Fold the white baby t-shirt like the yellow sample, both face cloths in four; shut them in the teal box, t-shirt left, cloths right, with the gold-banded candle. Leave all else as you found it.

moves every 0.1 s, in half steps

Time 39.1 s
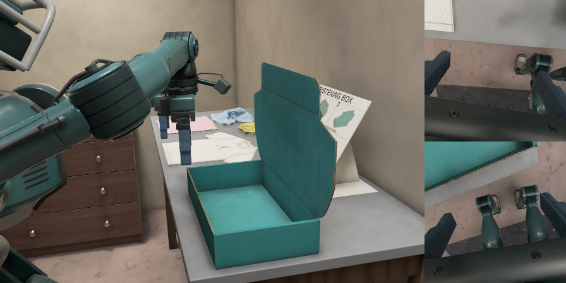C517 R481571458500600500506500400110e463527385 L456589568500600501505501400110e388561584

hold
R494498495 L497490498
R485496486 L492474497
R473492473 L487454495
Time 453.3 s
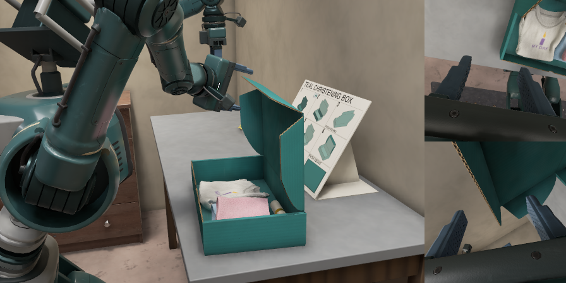C517 R514544491564528571465594494078e475494385 L499543559500600500515500401060e431516572

R500480523506486502500 L508496499497496500500
R499466537509478505500 L514494498494494501500
R498458544509474505500 L517492498493490499500
R499456543508472503500 L518492499492488501500
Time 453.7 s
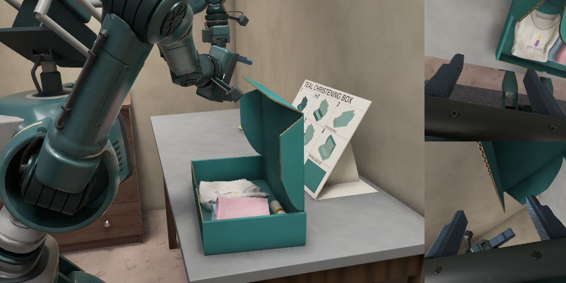C517 R514538498553526581464593494078e479496384 L502542559500600496519496402078e433516571

R499456537508470503500 L518492499492488501500
R498456529505472504500 L520492498493490499500
R499458524503472502500 L520494498493490499500
R500462520500474500500 L517494498493488499500
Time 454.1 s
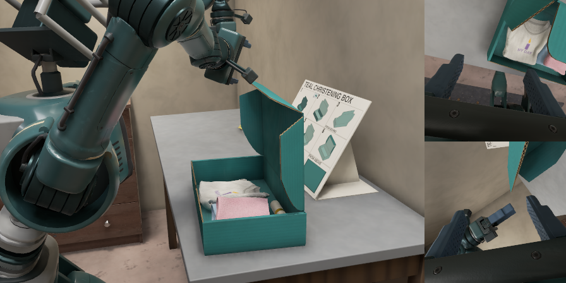C517 R513529505535524590463592490078e480497383 L506541559500600491527491404078e437515569

R504466511497474500500 L520494498492488501500
R505470507494476501500 L520494498492488501500
R507474501494478501500 L520496498493490499500
R509478495492480501500e489492511 L518496496491490498500
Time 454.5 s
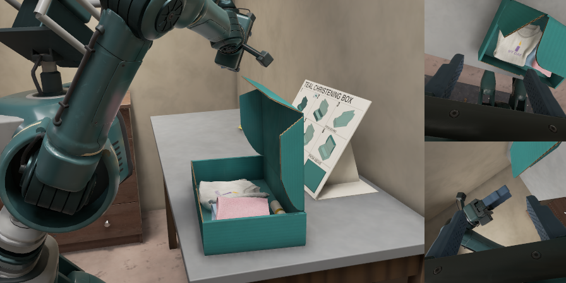C517 R514523507521527594465592482078e477495386 L509539558501599485534486407078e441515567

R511482489489480501500e493496509 L519496495493490499500
R516490482486482499500e498498509 L521498496492488501500
R519494479484484500500e505500507 L521498496492488501500
R523500474482488501500e508504503 L520500498492490501500
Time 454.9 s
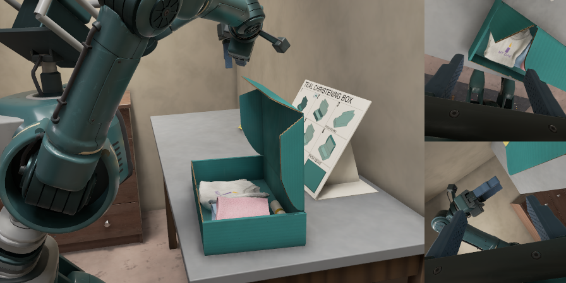C517 R518520503507536593468589468078e476494387 L514539558502598479542480412078e444516565

R525504469480488500500e512506501 L518500496492490501500
R528508461479490501500e513508500 L519500495492488501500
R532512456478492503500e516510500 L521500493493490502500
R534516450475494503500e518514496 L519500495493490502500
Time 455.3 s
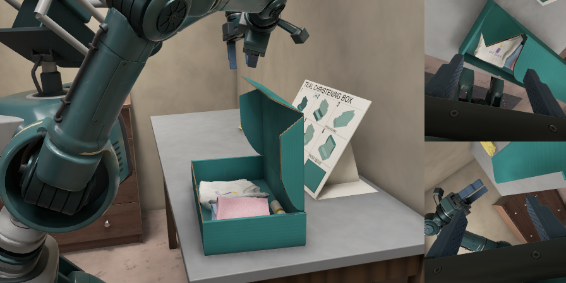C517 R523521496500550587471583452078e479496387 L518539557503596474549476416078e449517562

R535520446475496503500e522518494 L519500495490490503500
R536524442473498505500e523520490 L521502493490488503500
R538528436471500505500e525520491 L522502494493490502500
R539530431471502505500e523520490 L521500493493490502500
